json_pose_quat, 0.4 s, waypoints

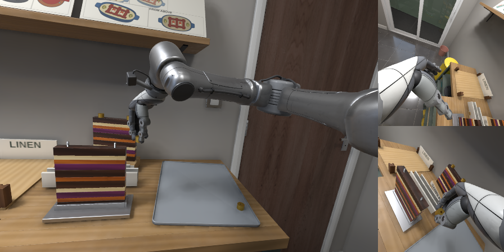R 646 -186 229, -1 1 -100, 99 -12 -1, 15, tips 16 35 134, 25 65 135, 7 68 135, -11 62 131. L 575 229 371, 64 -49 -59, -36 -87 33, 104, tips 9 10 133, 25 -112 135, 7 -113 135, -11 -113 131. Base. Camera 195 89 386, 66 -72 -21, -72 -69 9
{"right": {"position": [0.646, -0.186, 0.229], "rotation": [0.006, -0.747, -0.665, 0.002], "gripper": 0.015, "thumb": [0.016, 0.035, 0.134], "index": [0.025, 0.065, 0.135], "middle": [0.007, 0.068, 0.135], "ring": [-0.011, 0.062, 0.131]}, "left": {"position": [0.575, 0.229, 0.371], "rotation": [0.232, 0.886, -0.100, 0.390], "gripper": 0.104, "thumb": [0.009, 0.010, 0.133], "index": [0.025, -0.112, 0.135], "middle": [0.007, -0.113, 0.135], "ring": [-0.011, -0.113, 0.131]}, "base": [0.000, 0.000, 0.000]}

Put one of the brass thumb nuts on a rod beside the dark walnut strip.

{"right": {"position": [0.699, -0.095, 0.252], "rotation": [0.000, -0.788, -0.616, 0.002], "gripper": 0.000, "thumb": [0.015, 0.051, 0.129], "index": [0.024, 0.056, 0.132], "middle": [0.007, 0.061, 0.132], "ring": [-0.011, 0.063, 0.131]}, "left": {"rotation": [0.233, 0.885, -0.101, 0.390]}}
